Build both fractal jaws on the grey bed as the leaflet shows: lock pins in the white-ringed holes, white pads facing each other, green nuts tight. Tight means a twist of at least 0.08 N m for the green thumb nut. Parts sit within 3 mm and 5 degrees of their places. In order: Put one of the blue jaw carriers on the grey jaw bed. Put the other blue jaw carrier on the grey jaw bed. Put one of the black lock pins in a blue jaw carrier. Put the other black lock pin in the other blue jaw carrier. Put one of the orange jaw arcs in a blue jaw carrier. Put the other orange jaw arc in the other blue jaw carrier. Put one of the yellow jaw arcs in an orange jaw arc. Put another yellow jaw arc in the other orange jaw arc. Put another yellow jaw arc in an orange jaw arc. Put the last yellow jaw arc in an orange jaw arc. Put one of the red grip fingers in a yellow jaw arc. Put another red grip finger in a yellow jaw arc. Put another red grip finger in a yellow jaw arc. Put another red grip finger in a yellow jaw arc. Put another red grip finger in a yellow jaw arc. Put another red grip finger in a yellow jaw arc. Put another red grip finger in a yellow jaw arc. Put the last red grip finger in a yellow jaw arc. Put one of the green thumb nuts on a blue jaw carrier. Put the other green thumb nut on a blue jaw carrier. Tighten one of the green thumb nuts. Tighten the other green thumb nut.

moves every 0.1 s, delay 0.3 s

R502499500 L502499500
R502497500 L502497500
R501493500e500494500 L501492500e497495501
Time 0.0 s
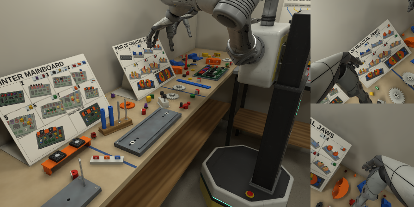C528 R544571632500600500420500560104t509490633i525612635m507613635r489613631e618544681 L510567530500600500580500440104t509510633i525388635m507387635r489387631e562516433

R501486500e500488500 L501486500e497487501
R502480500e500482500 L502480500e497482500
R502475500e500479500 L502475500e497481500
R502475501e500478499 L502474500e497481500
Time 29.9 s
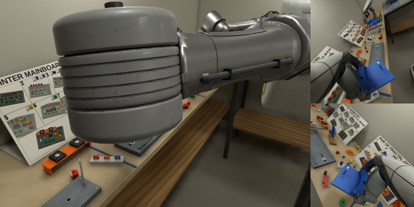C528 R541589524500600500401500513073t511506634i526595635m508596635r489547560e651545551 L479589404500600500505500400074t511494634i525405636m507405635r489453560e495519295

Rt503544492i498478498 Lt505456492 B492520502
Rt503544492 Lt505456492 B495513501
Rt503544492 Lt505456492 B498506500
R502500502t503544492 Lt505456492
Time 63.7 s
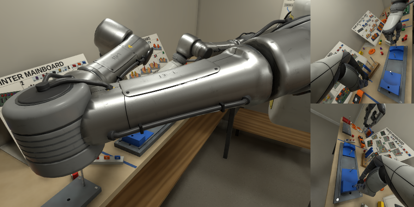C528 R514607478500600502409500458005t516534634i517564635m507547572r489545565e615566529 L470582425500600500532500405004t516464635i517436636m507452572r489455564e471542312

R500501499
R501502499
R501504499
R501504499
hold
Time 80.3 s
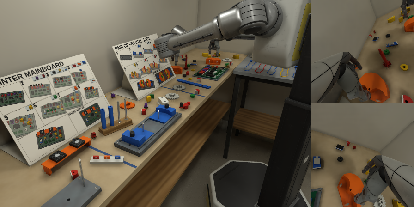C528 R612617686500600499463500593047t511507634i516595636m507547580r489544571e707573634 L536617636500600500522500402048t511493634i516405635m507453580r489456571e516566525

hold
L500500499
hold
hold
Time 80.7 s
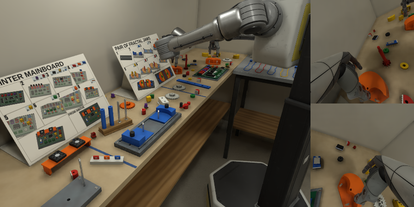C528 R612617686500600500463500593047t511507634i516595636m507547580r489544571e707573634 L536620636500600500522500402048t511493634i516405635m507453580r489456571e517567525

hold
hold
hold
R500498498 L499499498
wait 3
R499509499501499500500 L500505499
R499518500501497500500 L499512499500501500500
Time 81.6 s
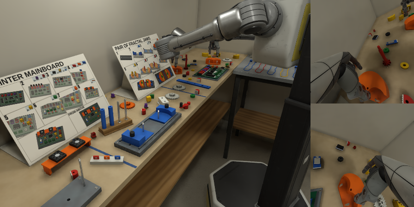C528 R612617686500600500463500593047t511507634i516595636m507547580r489544571e707573634 L535620636500600500522500402048t511493634i516405635m507453580r489456571e517568525

R499522499 L500515499
R500518499500499500500t500499500 L500513499i500502500
R500511499t500503500i500497500 L500508499t501497500i500505500
R500504499 L500503499i500505500
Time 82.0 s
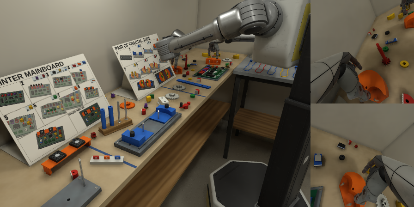C528 R612622686500600500461500592047t511507634i516595636m507547580r489544571e707575633 L535623636500600500521500402048t511493634i516405635m507453580r489456571e517569525

Ri500497500 Lt501497500i500505500
R500499498t500502500i500497500 Lt501497500i500505500
Rt500502500i500497500 Lt501497500i500505500
R500499499i500496500 Li500505500
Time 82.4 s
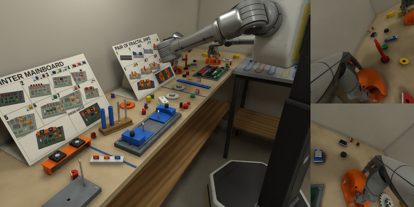C528 R612626686500600500460500592044t512509634i516592636m507547580r489544571e706577632 L535626637500600500521500402044t512491634i516410635m507453580r489456571e519571525

Rt500502500i500496500 Lt500502500i500501500
Ri500496500 Lt500491500i501510499m500500499r500500499
Ri500495500 Lt501479498i502520497m500500496r500500497
Rt500502500i500500499 Lt502470495i503527494
R500496498i501495499 L500496498t502471495m500500497r500500497
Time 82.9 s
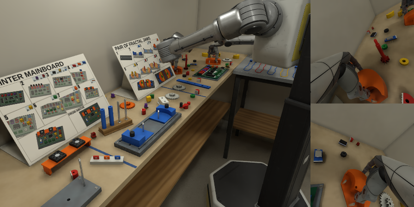C528 R612626686500600500460500592040t512511634i516588636m507547580r489544571e706577632 L535626637500600500521500402040t512490634i516414635m507453580r489456571e519571525

R500491498t500514499i501484498m500500497r500500497e498493504 L500490498t502470494i502528493m500500497r500500497
R500477499t501525496i502474495 L500475499t502471495i502529493m500500497r500500497
R500463498t502529495i503473494m500500496r500500497 L500460499t502471495m500500497r500500497e491477504
R501455496500496500500t502531494i503472493m500500497r500500497 L500452498t502471494m500500497r500499497e489473505
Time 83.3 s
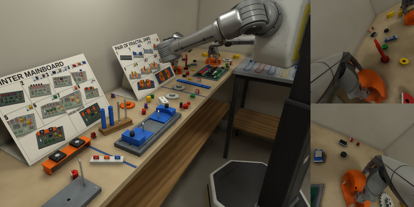C528 R612626686500600500460500592038t512512634i516586635m507547580r489544571e706577632 L535626636500600500521500402036t512487634i517416635m507453576r489456568e518571524

R500454491500491499500t502530494m500500497r500500497 L500450498t502471494m500500497r500499497e490472505
R500460482500482499500t502530494m500500497r500500497 L501450499t502471494m500500497r500499497
R500467474500473500500t502529494m500500497r500501497 L501451496t502471494m500499497r500499498
R501475470499467500500t502529494m500500497r500501497 L504457483500502500500t502471495
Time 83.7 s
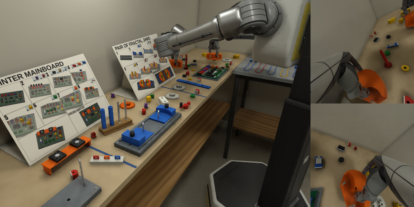C528 R612614686499600500459499591035t512513634i517583635m507547576r489544567e708571635 L535612636500600500521500402036t512487634i516417635m507453572r489456564e515563525

R501480469499466500500t502530494m500500497r500501497 L506465467500504500500t502471495r500499499
R500482468499466500500t502530494m500500497r500501497 L509480452500506500500t502471495
R500482467499466500500t502529495m500501498 L510493442499507500500t502471495e481497459
R500482468499466500500t502530495m500501498r500501499 L511500438499508499500t502471495e482498453
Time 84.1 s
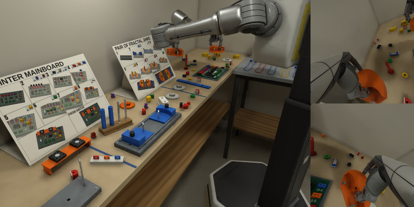C528 R612600677500600501430500572035t512513634i516583635m507547572r489545563e716560637 L536593634500600500521501402037t512487634i516417635m507452568r489454561e511553524

R500483469499466501500t502530494m500501499 L512500437499508499500t501471495e484497451
R500484472499469501500t502530494m500501499 L511500437499508499500t501471495
R501486475499473500500t502530494 L509501437498508500500t501471495
R500491484499483500500t501530494 L501501438498509500500t501471495
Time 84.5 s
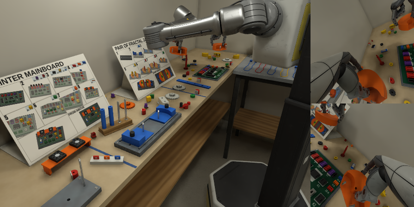C528 R612593664501600501405500530036t512513634i516583635m507548569r489546560e722550637 L540588612499600501511501401037t512487634i516417635m507452568r489454560e502551507

Rt501530494 L492501439499510499500t501471495
Rt501530494 L480500441499510499500t501471494
R500498499t501530494 L472500443499510499500t501471494
Rt501530494 L467500446499511499500t501471495
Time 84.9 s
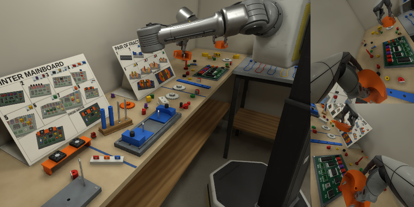C528 R612588654500600501400500494036t512513634i516583635m507549568r489546560e723544638 L543588587499600501500501400037t512487634i516417635m507452568r489454560e498549484

Rt501530494 L466500449499511499500t501471495
Rt501530494 L470499457499509500500t501471495
Rt501530494 L477499467499506500500t501471495
Rt501530494 L487500481t501471495
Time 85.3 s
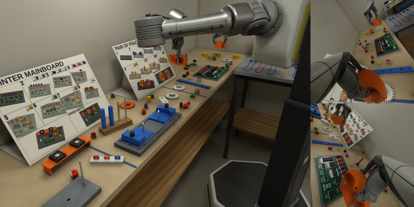C528 R612588654500600500400500493036t512513634i516583635m507549568r489546560e723544639 L533588563500600501485501401037t512487634i516417635m507452568r489454560e499535454

Rt501529494 Lt501471495
Rt501529494 L500499499t500471495
Rt501529494 Lt500471495
Rt501530495 Lt500471495
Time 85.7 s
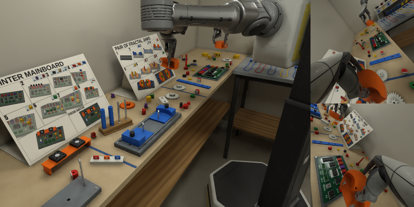C528 R612588654500600500400500493036t512513634i516583635m507549568r489546560e722544639 L523588550500600501476500403037t512487634i516417635m507452568r489454560e504521439

Rt500530495 L501499499t500471494
R502499499t500530495 Lt500471494
R502500500t500530494 L502500500t500471495
Rt500530494 Lt500471495
Rt500530494 Lt500471495
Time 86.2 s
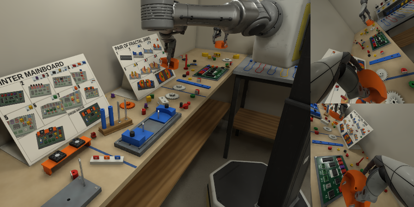C528 R612588654500600500400500493036t512513634i516583635m507549568r489546560e722544639 L523588549500600500476500403037t512487634i516417635m507452568r489454560e504521439

Rt500530494 Lt500471495
Rt500530494 Lt500471495
Rt500530494 Lt500471495 B499502501
Rt500530494 Lt500471495 B495509506
Rt500530494 L500499498t499471494 B489518512
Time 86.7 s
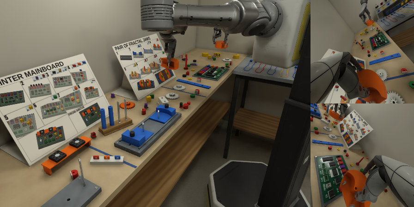C528 R612588654500600500400500493036t512513634i516583635m507549568r489546560e723544638 L523588550500600500476500403037t512487634i516417635m507452568r489454560e504521439

Rt500530494 Lt499471494 B482528519
Rt500530494 Lt499471495 B477537525
Rt500529494 Lt499471495 B472544531
Rt499529494 Lt499471495 B468549535
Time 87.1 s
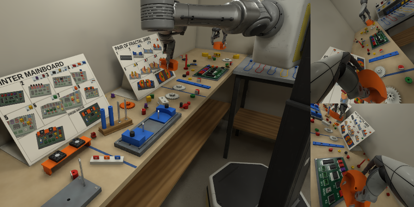C528 R607589649500600499400500491036t512513634i516583635m507549568r489546560e719544636 L520588542500600499478499402037t512487634i516417635m507452568r489454560e503521433

Rt499529494i504471493 Lt499471495 B465554538
Rt499530494 Lt499471495 B463557540
Rt499530494 Lt499471494 B462558540
Rt499530495 Lt499471494 B463557540
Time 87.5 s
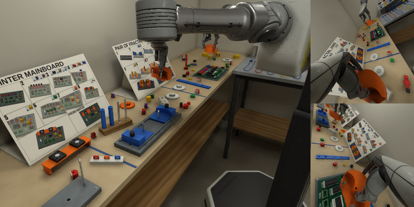C528 R586588622500600500402500482036t512513634i516583635m507549568r489546560e701544621 L510588507500600500487500401037t512487634i516417635m507452568r489454560e503521400

Rt499529495 Lt499471494 B464555538
Rt499530494 Lt499471495 B467550536
Rt499530494i503472493 Lt499471495 B471544531
Rt499530494 Lt499471495 B476538526
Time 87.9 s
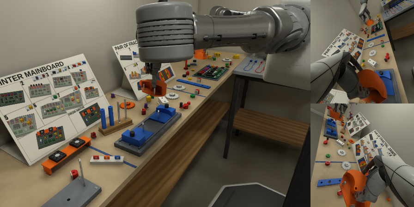C528 R564588585500600500405500470036t512513634i517582635m507549568r489546560e678544599 L501588463500600500499500400037t512487634i516417635m507452568r489454560e507521357

Rt500530494 Lt498471495 B482530520
Rt500530494 Lt498471495 B488520514
Rt500530494 Lt498470494i504528493 B494510507
Rt500530494 Lt498470494
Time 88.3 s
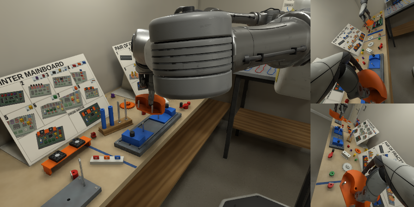C528 R550588557500600500407500462036t512513634i517582635m507549568r489546560e661544579 L498588430500600500507500400037t512487634i516417635m507452568r489454560e514521323

Rt500530494 Lt498470494
Rt500530494 Lt498471495
Rt500530494 Lt498471495
R501497497t500530494 Lt498471495
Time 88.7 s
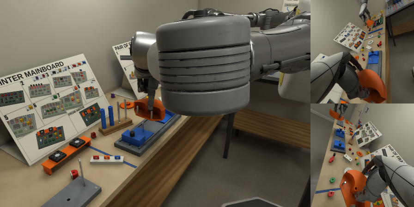C528 R547588552500600500408500461036t512513634i517582635m507549568r489546560e657544573 L498588424500600500509500400037t512487634i517417635m507452568r489454560e516522313

Rt500530494 Lt498471495
Rt500530494 Lt498471495
Rt500530494 Lt498471495
Rt500530494 Lt498470495
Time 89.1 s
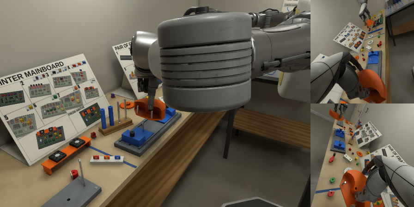C528 R548588552500600500408500461036t512513634i517582635m507549568r489546560e657544574 L498588423500600500509500400037t512487634i517417635m507452568r489454560e516521313

Rt500530494 Lt498470495
Rt500530494 L502500505t499470495
Rt500530494 L506505523t499471494
Rt500530494 L509510541500499499500t499471494
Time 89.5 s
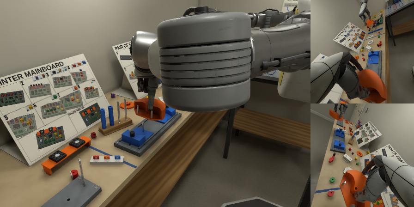C528 R548588552500600500408500461036t512513634i517582635m507549568r489546560e657544574 L498588424500600500509500400037t512487634i517417635m507452568r489454560e516521313

Rt500530494 L510513552t499471494
Rt500530494 L511513556500499499500t499471495
Rt500530494 L513513556501499499500t499471495
Rt500530494 L513512555501499499500t499471495
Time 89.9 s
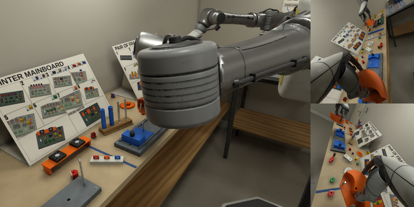C528 R548588552500600500408500461036t512513634i517582635m507549568r489546560e657544574 L500591435501600500510499400037t512487634i518417635m507452568r489454560e510530320

Rt500530494 L512514551t499471495
Rt501530494 L510515544501500500500t499471495
Rt501530494 L507516531t499471495
Rt501530495 L504515518501500500500t499471495
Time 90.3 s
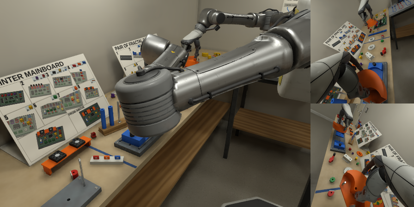C528 R548588552500600500408500461036t512513634i517582635m507549568r489546560e657544574 L505597459503600499511499401037t512487634i518417635m507452568r489454560e500548342

Rt501530495 L502513508t499471495
Rt501530494 L502510502t499470495
Rt501530494 L501507500t499470495
Rt501530494 L500505499t500471495
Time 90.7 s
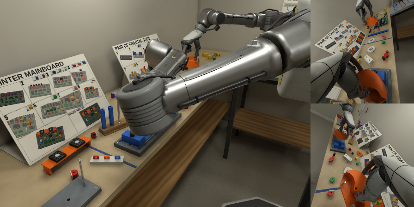C528 R548588552500600500408500461036t512513634i517582635m507549568r489546560e657544574 L507604471504600499510499401037t512487634i518417635m507452568r489454560e497558357

Rt501530494 L500503499t500471494
Rt501530494 L501502499t500471494
Rt501530494 Lt500471495
Rt501530494 Lt500471495
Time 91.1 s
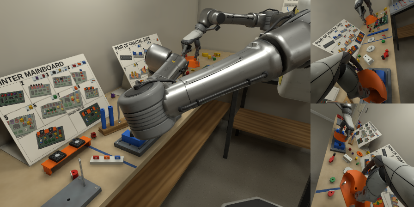C528 R548588552500600500408500461036t512513634i517582635m507549568r489546560e657544574 L507607471504600500511500401037t512487634i518417635m507452568r489454560e498561357

Rt501530494 Lt500471495
Rt501530495 Lt500471495
Rt501530495 Lt500471495
Rt501530494 Lt500471495
Rt501530494 L500499498t500471495
Rt501530494 Lt500471495
Rt501530494 Lt500471495
Rt501530494 Lt500471495
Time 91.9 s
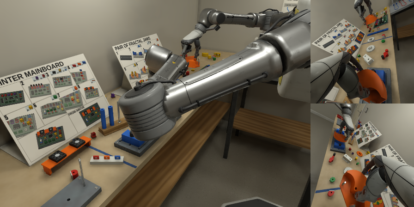C528 R548588552500600500408500461036t512513634i517582635m507549568r489546560e657544574 L508608471504600500511500401037t512487634i518417635m507452568r489454560e498561357

Rt502530494 Lt500471495
Rt502530494 Lt501471495
Rt502530494 L500499499500498500500t501471495
Rt502530495 L499501500501497500500t501471495
Rt502530495 L499502500501497500500t501471495
Rt502530494 L500501499501498500500t501471495
Rt502530494 L500500499t501471495
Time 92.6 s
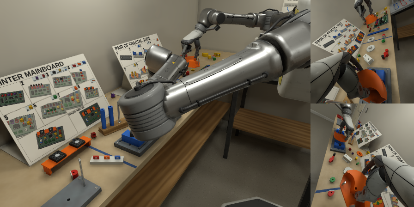C528 R548588552500600500408500461036t512513634i517583635m507549568r489546560e657544574 L507608471504600500511500401037t512487634i518417635m507452568r489454560e498561357

Rt502530494 Lt501471495
Rt502530494 Lt501471495
Rt502530494 Lt501471495
Rt502530494 Lt501471495
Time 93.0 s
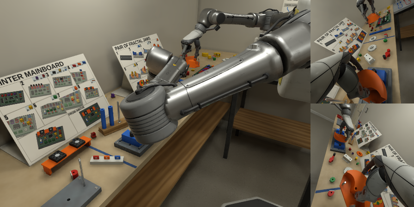C528 R548588552500600500408500461036t512513634i517582635m507549568r489546560e657544574 L507609471504600501514501401037t512487634i518417635m507452568r489454560e499563357

Rt502530494 L501500499t501471495
Rt502530494 L501502499t501471495
Rt502530494 L501504499t501471495
Rt502530494 L501505499t501471495
Rt502530494 Lt502471495
Rt502530494 Lt502471495
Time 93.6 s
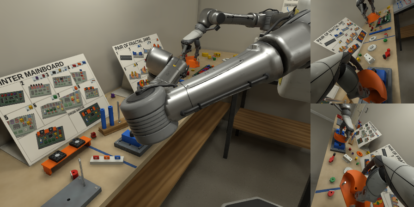C528 R548588552500600500408500461036t512513634i517583635m507549568r489546560e657544574 L507610471504600501514501401037t512487634i518417635m507452568r489454560e499563357

Rt502530494 L500499499t502471495
Rt503530494 Lt502471495
Rt503530494 Lt502471495
Rt503530494 L501500499t502471495
Rt503530495 L500501499t502471495
Rt503530495 L500502499501500499500t502471495
Rt503530494 L500504498t502471495
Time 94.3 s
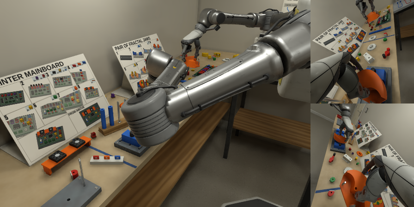C528 R548588552500600500408500461036t512513634i517583635m507549568r489546560e657544574 L507611471504600501514501401037t512487634i518417635m507452568r489454560e500564357

Rt503530494 L500506498t502470495i502528493
Rt503530494i502472493 L500509499t502471495
Rt503530494 L500512499t502471495
Rt503530494 L500514498t502471495e502505500
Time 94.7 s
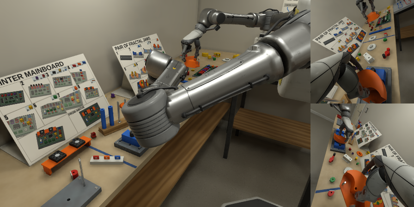C528 R548588552500600500408500461036t512513634i517582635m507549568r489546560e657544574 L507612471505600502514502401036t512487634i518417635m507452568r489454560e500565356

Rt503530494 L501510498t502471495
Rt503530494 L501509498t502471495
Rt503530494 L500508498t502471495
Rt503530494 L500504499t502471495
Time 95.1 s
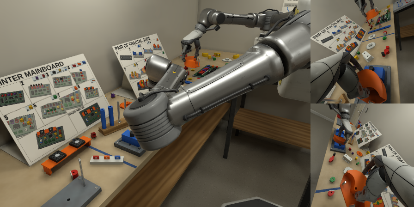C528 R548588552500600500408500461036t512513634i516582635m507549568r489546560e657544574 L507616472505600502515501401036t512487634i517417635m507452568r489454560e501567356

Rt503530494 Lt502471495
Rt503530494 Lt502471495
Rt503530494 Lt502471495
Rt503530494 Lt502471495
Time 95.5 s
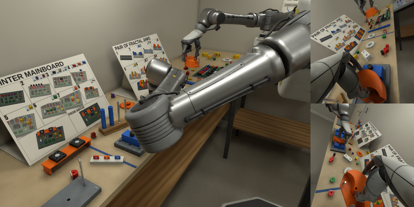C528 R548588552500600500408500461036t512513634i516582635m507549568r489546560e657544574 L507618471505600503515502401036t512487634i517417635m507452568r489454560e502568356

Rt503530494 Lt503471495
Rt503530494 L500500499t503471495
Rt503530494 L500499499t503471495
Rt503530494 Lt503471495
Rt503530494 Lt503471495
Rt503530494 Lt503471495
Rt503530494 Lt503471495
Rt502530494 Lt502473496i502525495
Rt502530494 Lt501488499i501512498
Rt502530494 Lt500501500i501500500
Rt502530494 Li500499500
Rt502530494
Rt502530494 Lt500500499i500499500
Rt502530494 Lt500501500i500499500
Rt502530494 Lt499505500i500494500m500501502r500501502
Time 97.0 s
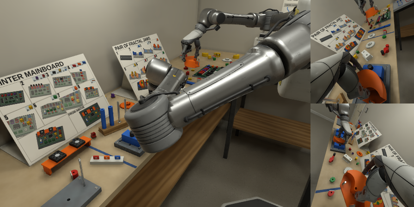C528 R548588552500600500408500461036t512513634i516582635m507549568r489546560e657544574 L507618471505600502515502401040t512489634i517415635m507452568r489454560e501568356

Rt502530494 Lt499506500i500492500m500501506r500502505
Rt502530494 Lt500503500m500500506r500501506
Rt502530494 Lt500499500i500497500m500500507r500501506
Rt502530494 L501497499m500500506r500501506
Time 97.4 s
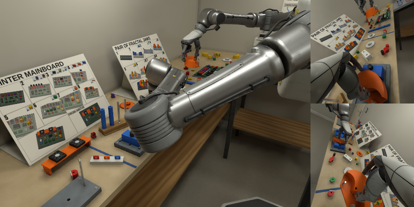C528 R548588552500600500408500461036t512513634i516582635m507549568r489546560e657544574 L507618471505600502515502401043t512491634i517413635m507452569r489454561e501568356

Rt502530494 L501495499
Rt502530494 L501489499m500500503
Rt502530494 L500482499r500500501
Rt502530494 L500477499
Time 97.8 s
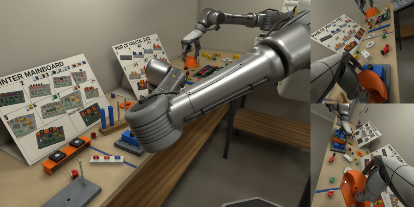C528 R548588552500600500408500461036t512513634i516582635m507549568r489546560e657544574 L507618471505600502514501401048t511493634i517406635m507453577r489456569e501568356

Rt502530494 L501476499
Rt502530494 L501476499
Rt502530494 L501476499
Rt502530494 L500476499
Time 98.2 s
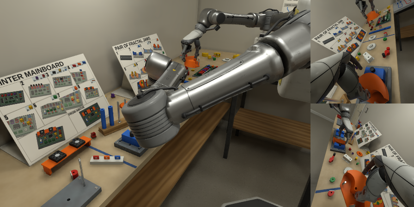C528 R548588552500600500408500461036t512513634i516582635m507549568r489546560e657544574 L507612471505600502514502401047t512493634i517406635m507453580r489457571e500564356

Rt502530494 L500478499
Rt502530494 L501484499
Rt501530494
Rt501530494
